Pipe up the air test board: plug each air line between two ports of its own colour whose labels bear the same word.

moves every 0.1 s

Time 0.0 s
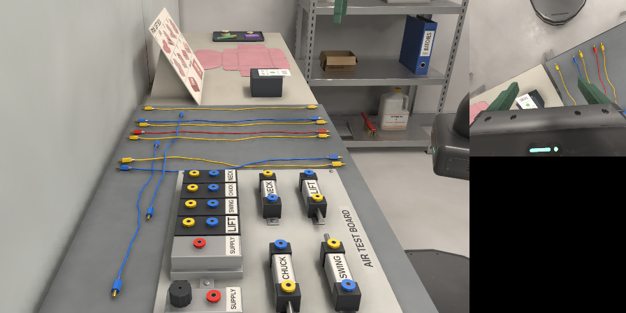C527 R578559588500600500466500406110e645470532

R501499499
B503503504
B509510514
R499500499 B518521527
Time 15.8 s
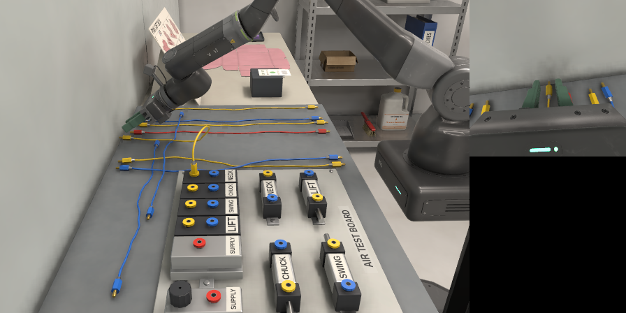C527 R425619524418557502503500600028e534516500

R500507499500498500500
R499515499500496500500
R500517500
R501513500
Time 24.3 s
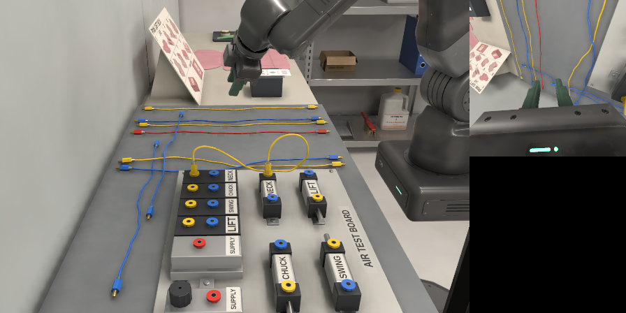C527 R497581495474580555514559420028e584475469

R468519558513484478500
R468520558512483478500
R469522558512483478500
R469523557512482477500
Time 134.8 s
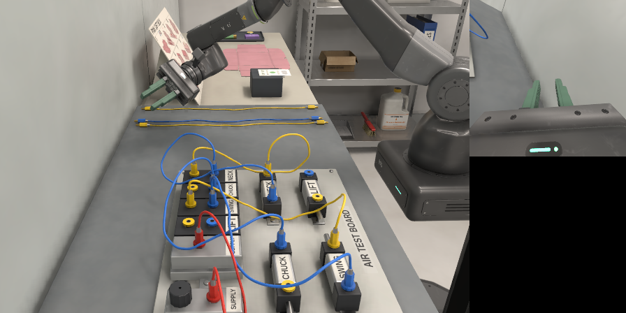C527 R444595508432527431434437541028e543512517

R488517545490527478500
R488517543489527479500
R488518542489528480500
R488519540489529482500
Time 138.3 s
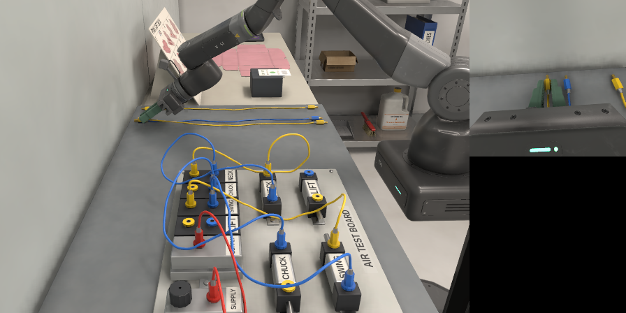C527 R431620542419559494492500600013e537519515

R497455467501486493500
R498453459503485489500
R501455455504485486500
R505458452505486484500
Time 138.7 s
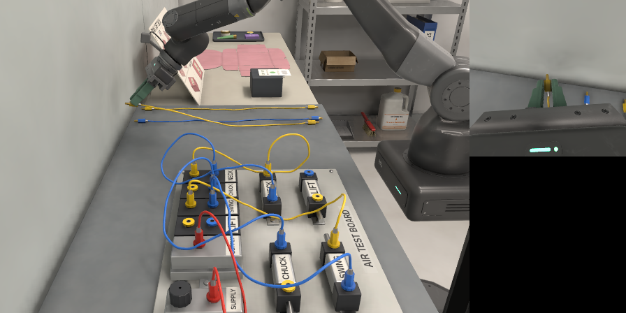C527 R431600525434572480470499595014e541508504

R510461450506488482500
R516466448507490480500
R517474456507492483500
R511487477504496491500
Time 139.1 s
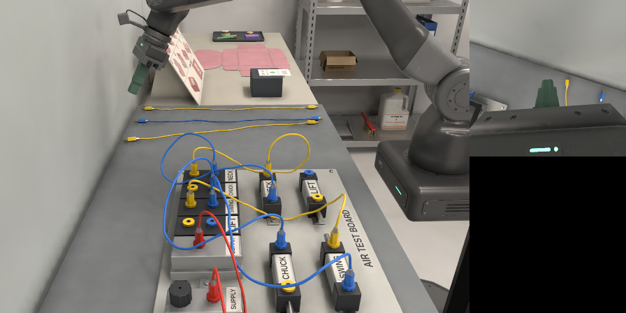C527 R436587505457588480458499591000e544501491

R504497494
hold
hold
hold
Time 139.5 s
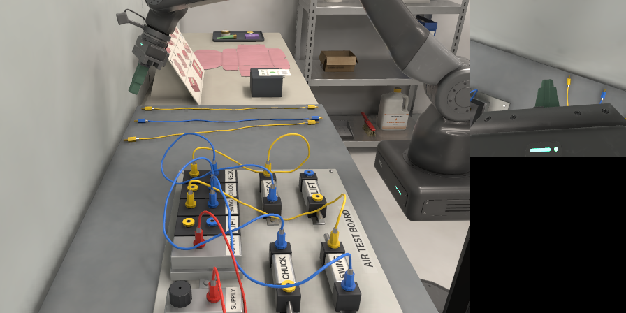C527 R437588505457588480458500591000e544501490

R494496509497501507514
R488497520494502514527
R489516527492504518500
R492539527491506519500
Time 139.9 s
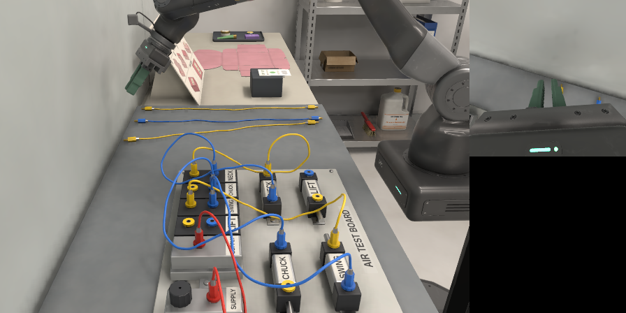C527 R432592513440576475461500592023e545502496

R494551524493509518500
R496550520495510516500
R497543512497509512500
R496534506498508508500
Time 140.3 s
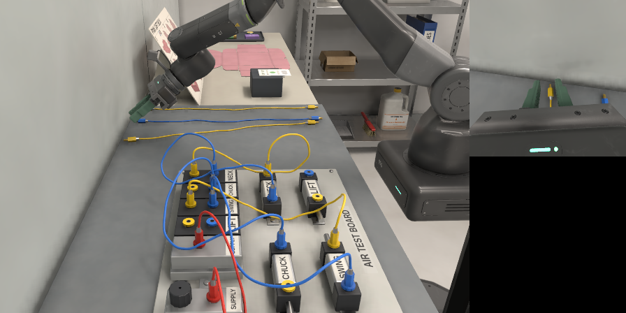C527 R430613521423560479474500597027e539511505

R496524500499505505500
R498516499
R499507499500501501500
R500501499
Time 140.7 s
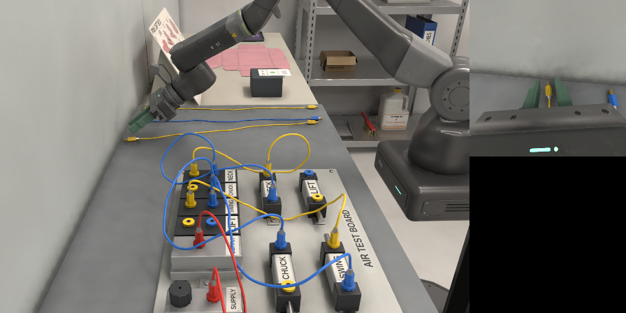C527 R428619521420557482478500598027e536516507

hold
hold
R501507499500498499500
R501515499500497499500
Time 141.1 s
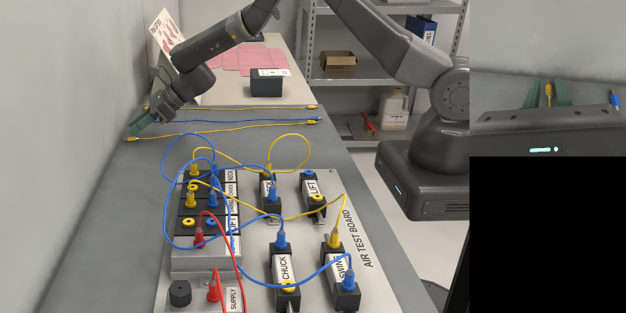C527 R429621521421558481476500597027e535517507

R501517500500497500500
R500512499
R501508499
R501503499500500500473
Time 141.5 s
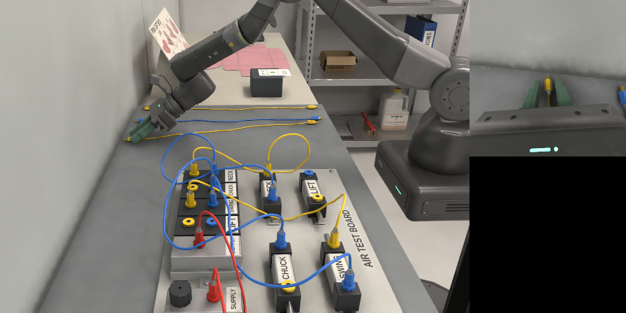C527 R428626521421558479474500597027e533521509

R501500500
hold
hold
R501497498
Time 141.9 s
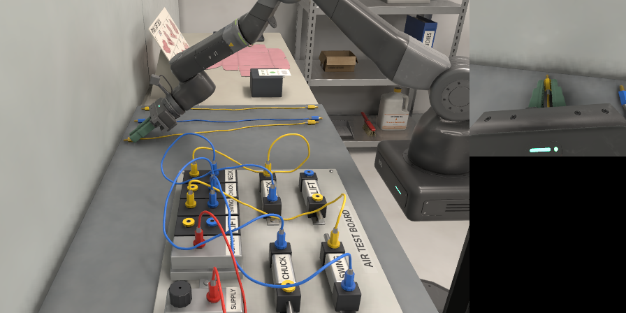C527 R428627521421558479474500597013e533522509

R503486496500497499500
R506472491500494497500
R512459480501490492500
R517454469503486486500
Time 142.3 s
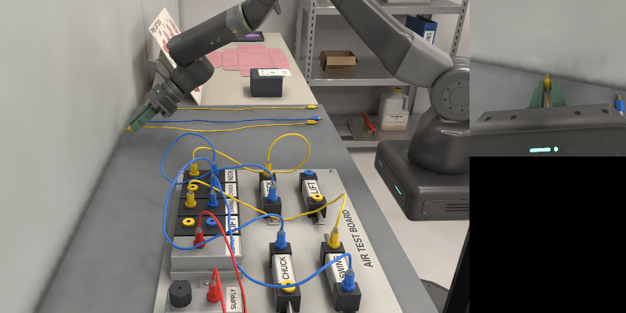C527 R432614515429564471464502593013e537514505

R521452462506485481500
R524455458508486478500
R525458454509489477500
R526462452511490477500
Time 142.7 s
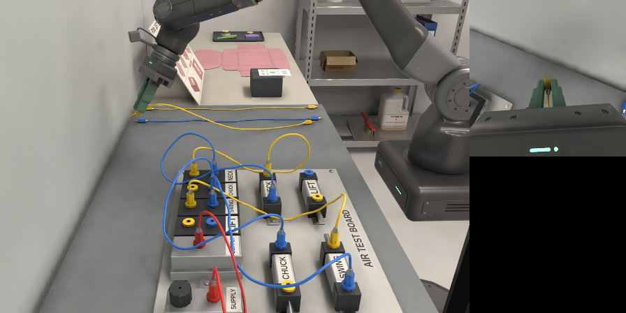C527 R442595497459586469448506585013e544502492

R528467449513491477500
R529472447514493477500
R530478445515494477500
R531485443516494477500
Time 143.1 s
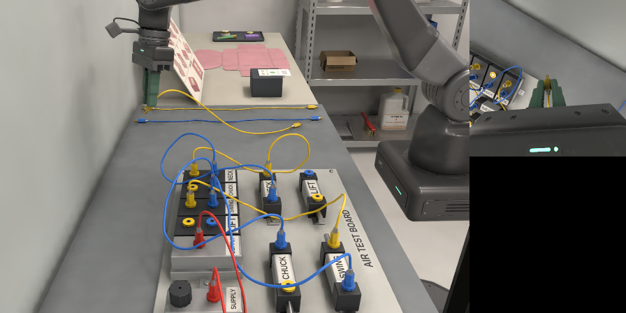C527 R454584475492599486441507581013e547498475

R532493442517495478500
R533501442517496479500
R533509444518496480500
R532517448518496480500
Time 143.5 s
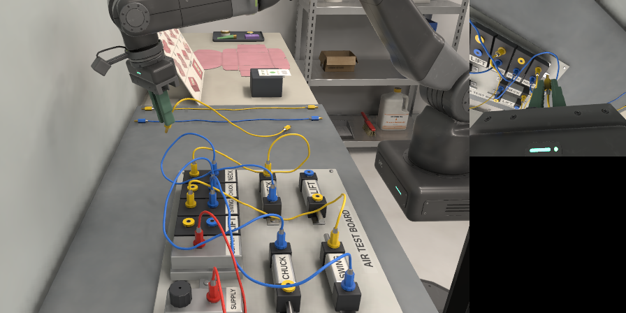C527 R468586450522597513438504578013e544504457

R529525456517497482500
R526530465516497484500
R520530478512498488500
R514529489509499492500
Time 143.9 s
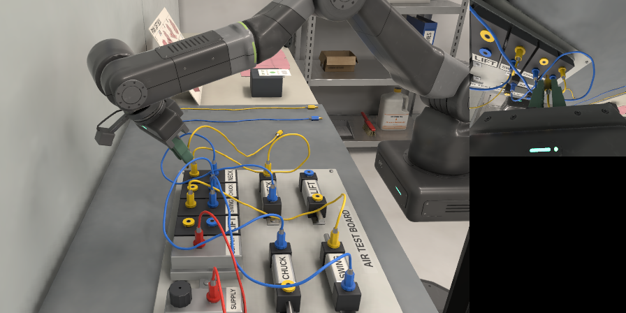C527 R477599437541585534435500576013e539518440

R508523497505499495500
R505516500502500497500
R502507501
R501502502500500500500
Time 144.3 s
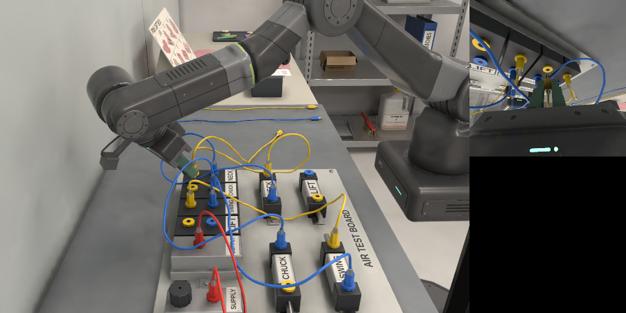C527 R479605436544582537435500576013e537524438

hold
R501499501
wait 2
R501499502
R501499503
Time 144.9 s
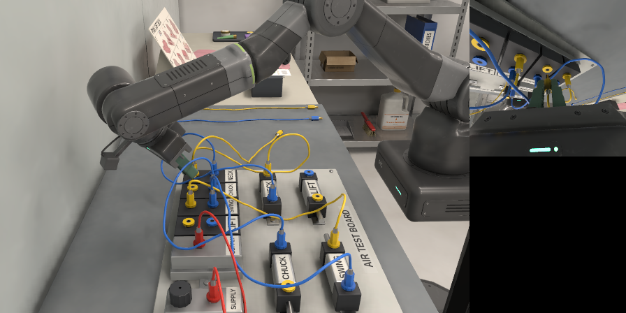C527 R479605437544582537435500576013e537524438

hold
hold
hold
R500502501
R500506500
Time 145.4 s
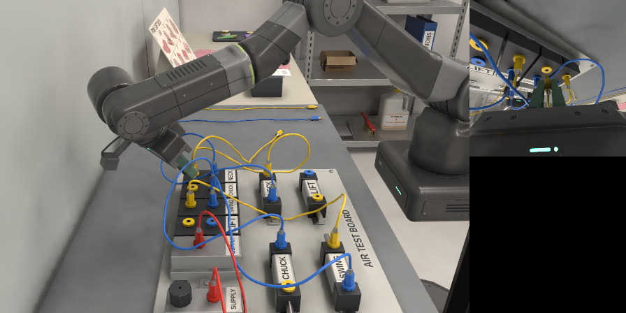C527 R479606437544582537435500576013e537524438

R500508500
R501508500
R501509501
R501511501
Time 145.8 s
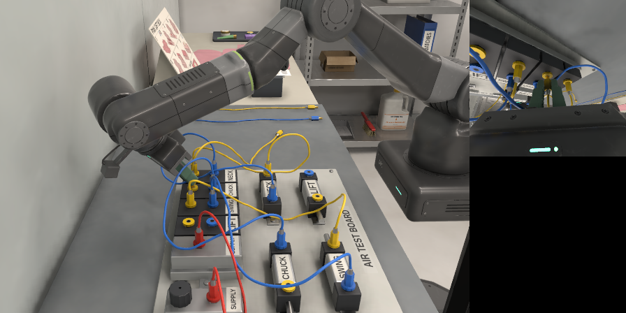C527 R479609437544582537435500576013e536526437

R501513501
R501515501
R501515501
hold
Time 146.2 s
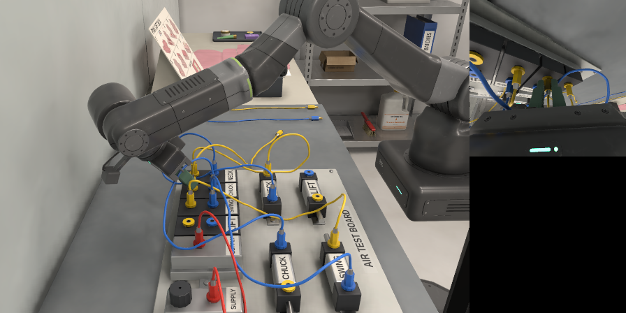C527 R479611437544581538435500576013e535528437

hold
R501504501
R501499501
R501498501
hold
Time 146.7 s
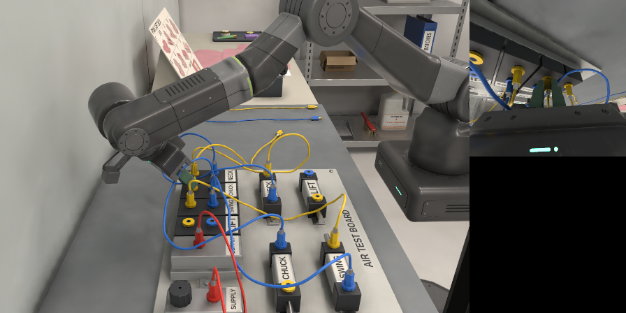C527 R479611437544581538435500576013e535528437

hold
hold
R501498501500500500515
hold
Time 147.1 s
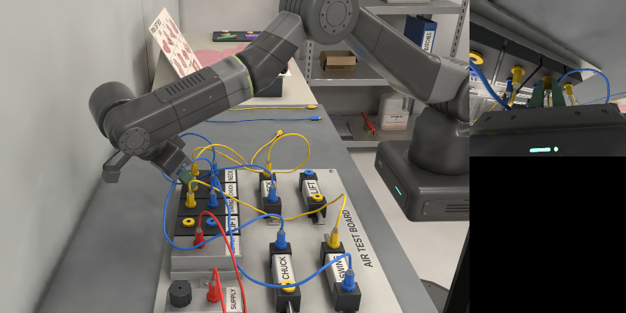C527 R479611437544582538435500576013e535527437

hold
hold
R501498501
hold
R500498500
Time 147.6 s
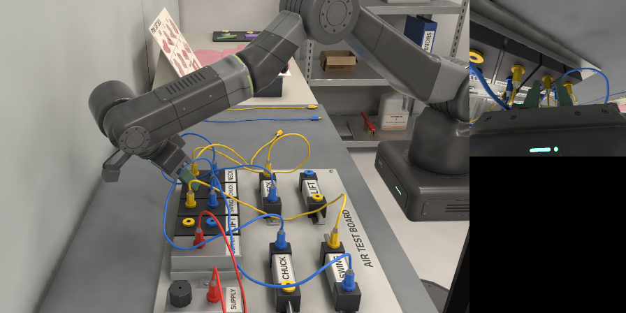C527 R479611437544582538435500576028e535527437

R496488497498499502500
R492476493496496503500
R493459495491489502500
R497448498487482499500
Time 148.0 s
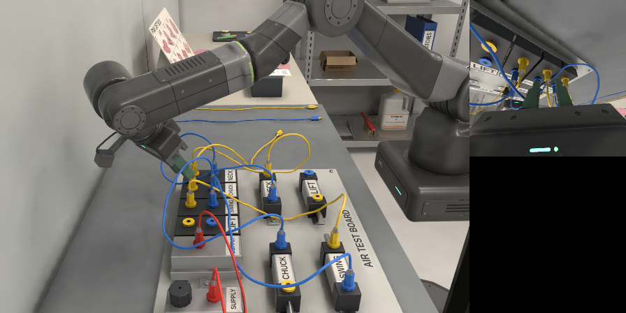C527 R476601434539585535429503571028e538522438

R501441503484477497500
R505445507483473495500
R513454513484471493500
R522466518485471490500
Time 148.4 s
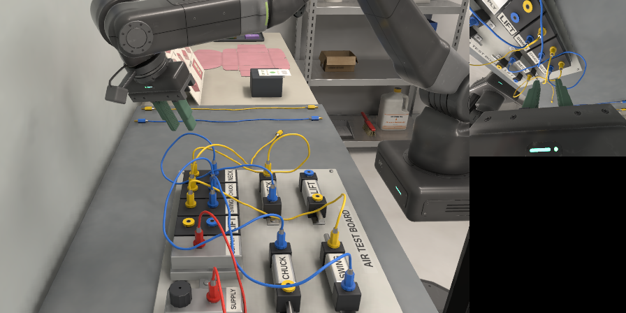C527 R478578437533590528409522536028e546507444

R528479524486471487500
R531489531488472484500
R533498537489472483500
R533504540489472482500
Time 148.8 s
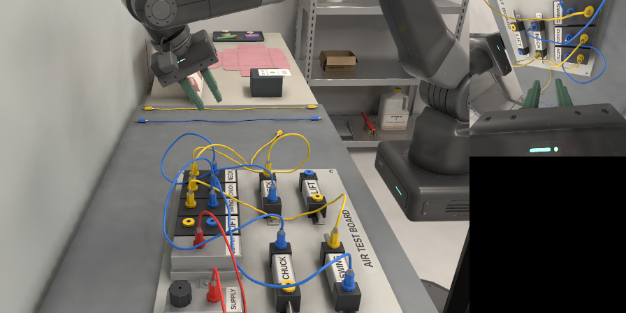C527 R490573450541587527411545490028e554496452

R531508544490473482500
R529511546490473482500
R528515548490472482500
R527517549490472482500
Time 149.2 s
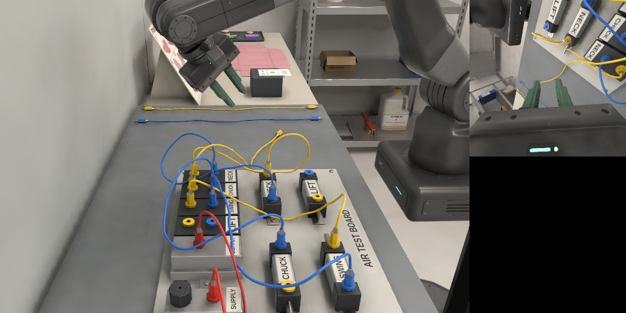C527 R503578469552579533438561450028e556492459

R525519549490472482500
R523521549490472482500
R521522548490473482500
R520523547490473482500
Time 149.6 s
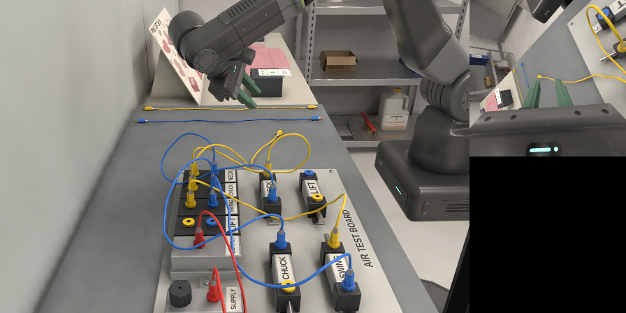C527 R513587490556570544482562424028e555492465

R519524546490472482500
R519524544490472482500
R518524542490473481500
R517524540490473481500
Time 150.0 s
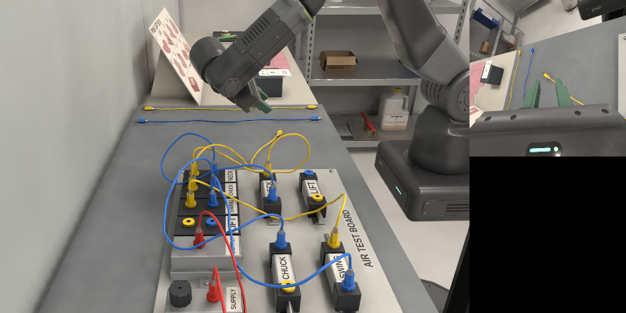C527 R521597509555562556531548418028e551494470

R516525538489473482500
R516524535489473482500
R515524531490475482500
R513523526491478484500
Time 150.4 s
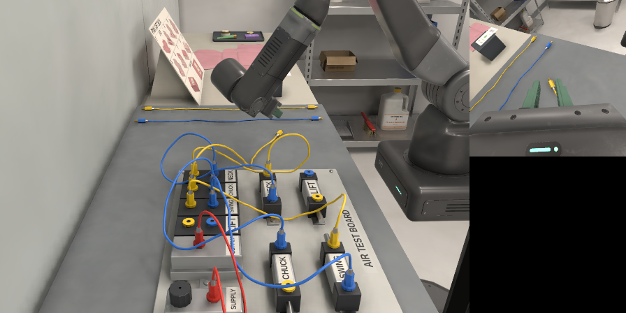C527 R527608525547558567570521432028e547497476

R510521520492482487500
R509519514494486490500
R506516509496490493500
R504512506497493496500
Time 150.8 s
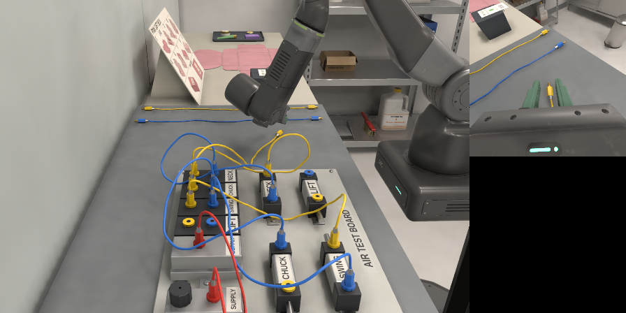C527 R531617532542557571586502448028e544501479

R503506503
hold
R501499499500500500500
hold
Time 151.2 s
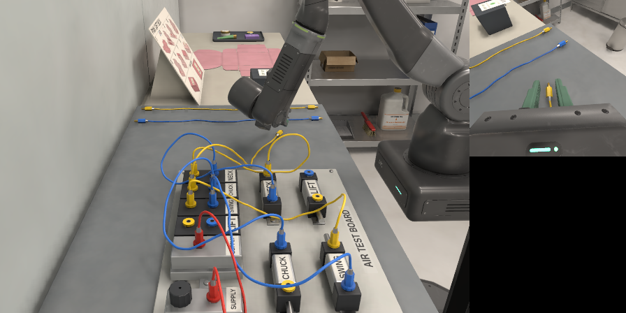C527 R531619532540557571587500451028e543502480

R500501500
R500508500
R501515499
R501517499
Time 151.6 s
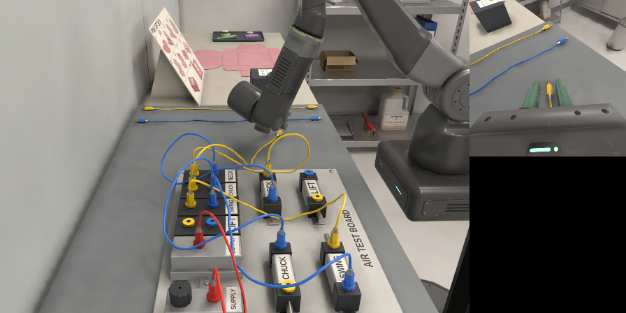C527 R531622532541557571587500451028e541504480

R501514499
R501509500
R501504500500500500473
hold
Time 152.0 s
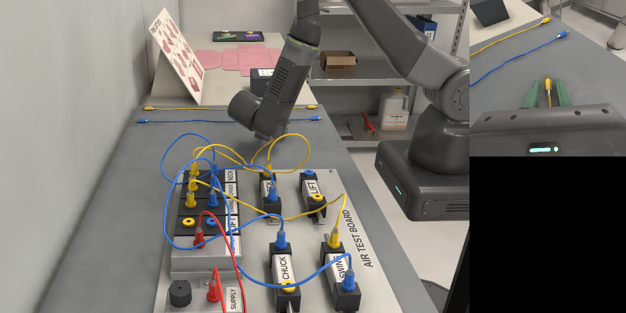C527 R531626532541557571587500451028e538508480

hold
hold
hold
hold
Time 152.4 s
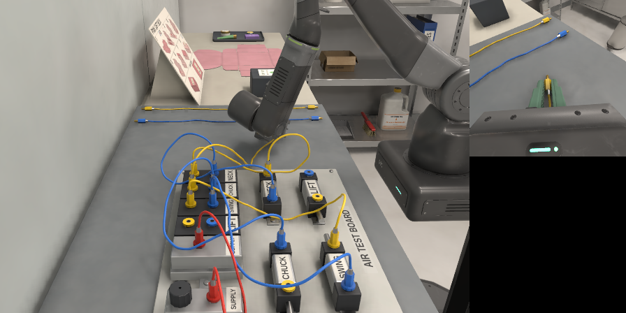C527 R531626532541557571587500451013e538508480

R500498499500501501500
R500487494500503503500
R500475487501505506500
R499465473503509511500
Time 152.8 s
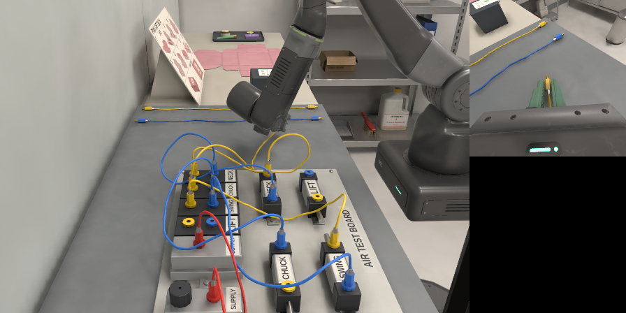C527 R531619528541559570584506446013e542503478

R497460460503513516500
R497460450502516519500
R497464446502517520500
R497468443502517521500
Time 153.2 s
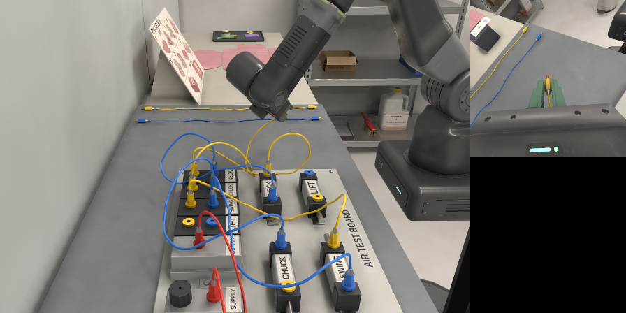C527 R529603507537568563564530430013e557490468

R496470442502517521500
R497472441501517520500
R496474440501516520500
R497477439501516520500
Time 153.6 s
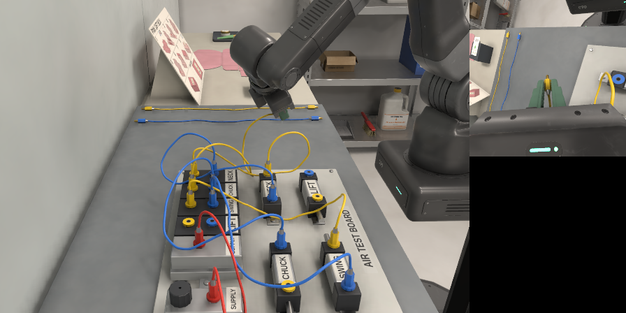C527 R527592481529577557534547419013e572482459

R497479438500516520500
R496482437499515519500
R496485436499515519500
R497489436499515520500
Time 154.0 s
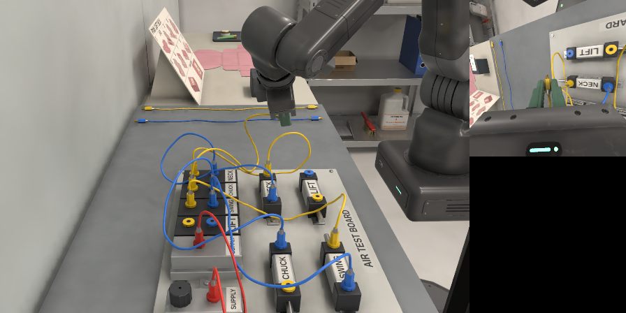C527 R526584453518584551500552415013e582479452

R497492435499515520500
R497495435499515519500
R497498435498515519500
R497502435498515520500
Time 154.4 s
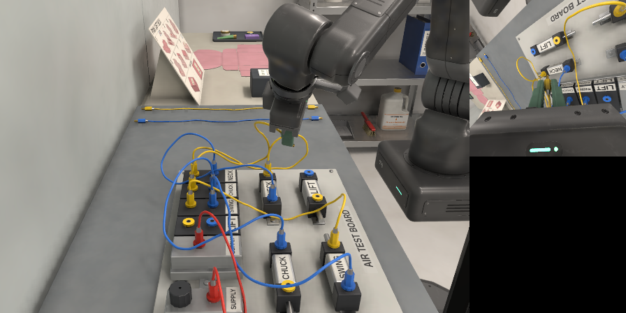C527 R525582425504588547467546417013e586480443

R498505435498515521500
R498508435498515521500
R497511436497515521500
R496517437497515521500
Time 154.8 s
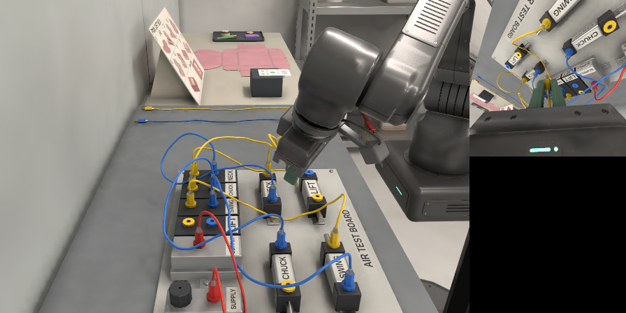C527 R524586397487588546438529427013e587486429

R495522440497515522500
R495527446497514520500
R496530455497512518500
R496531468498510514500
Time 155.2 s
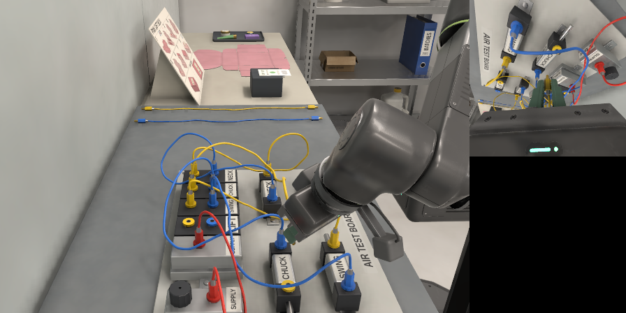C527 R523598375473584547420507441013e587499411

R496529480499507510500
R496523491499504506500
R498516498499502503500
R499508501
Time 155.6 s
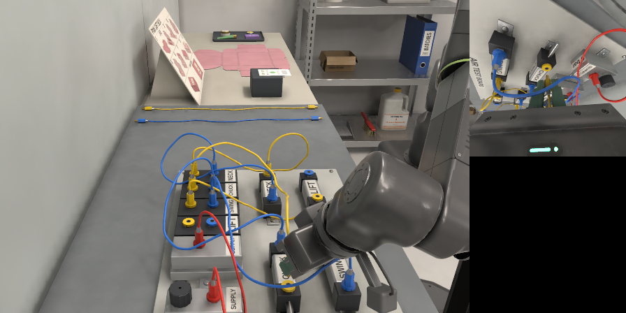C527 R521607372469582548416500446013e585507404

hold
hold
hold
R501502500
R502506500
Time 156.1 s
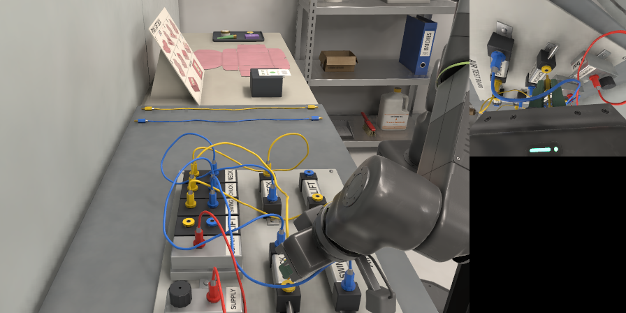C527 R521608371469582548416500446013e585507404

R502509500
R501510501
R500510501
R500510501
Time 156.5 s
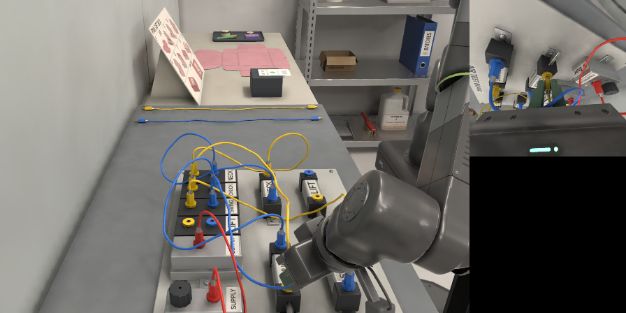C527 R521612371469582548416500446013e584509402

R501513501
R500516501
R500516501
hold
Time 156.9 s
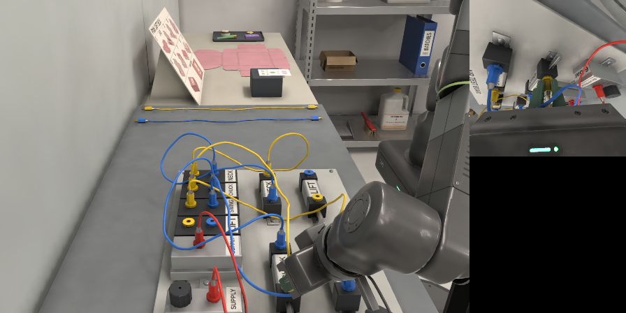C527 R522614371468581549416500446013e584511401

hold
R500504501
R501499501
R501498501
hold
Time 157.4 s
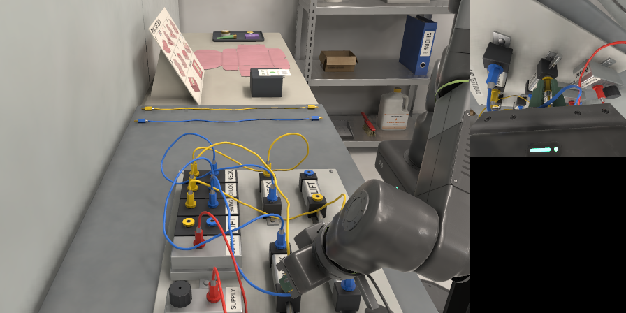C527 R522614371469582548416500446012e584511401

hold
R501498501500500500515
hold
hold
hold
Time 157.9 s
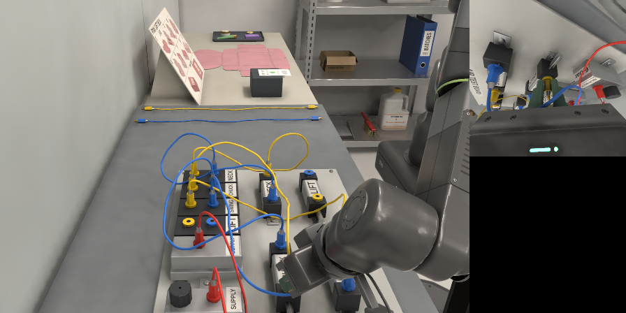C527 R522614371469582548416500445025e584510401

hold
hold
R502493498499500500500
R506481492498500500500
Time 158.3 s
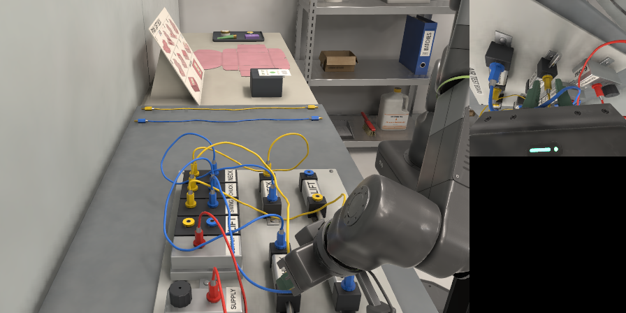C527 R522612370469582548416500446027e585510402

R507464491495502501500
R505449494492505501500
R502439500489508501500
R499437506487509501500
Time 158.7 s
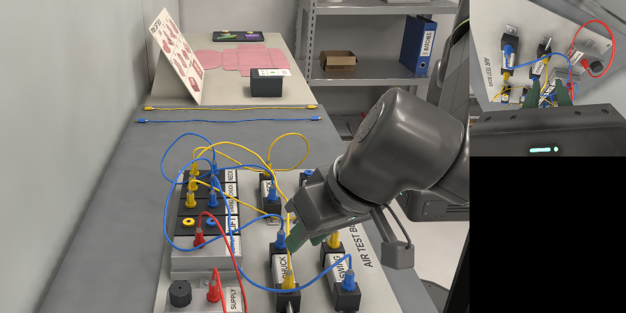C527 R524589368471588539412492453027e589499410

R493441516487511500500
R486448528487513499500
R479462540487514498500
R474478550488514498500
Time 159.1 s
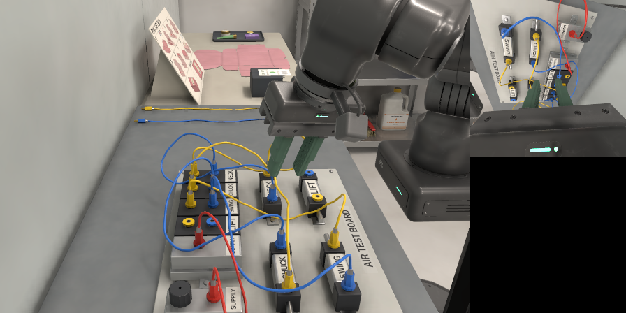C527 R516570382479594525405486473027e590486427

R471491556490514498500
R470498557491514498500
R470502557491514498500
R471505557491513499500
